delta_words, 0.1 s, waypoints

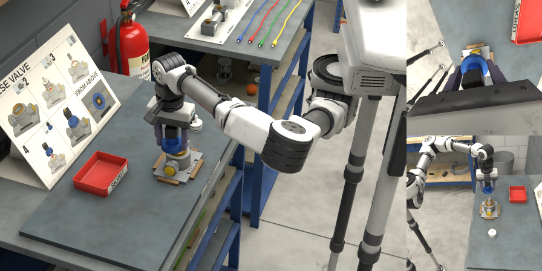R -79 974 1200, 0 100 1, -95 0 31, 57. Base. Camera 1997, 0 62 78, 100 0 0

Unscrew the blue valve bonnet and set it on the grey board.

R left 17 down 12 near 62 cw 4 close 12 B500500500
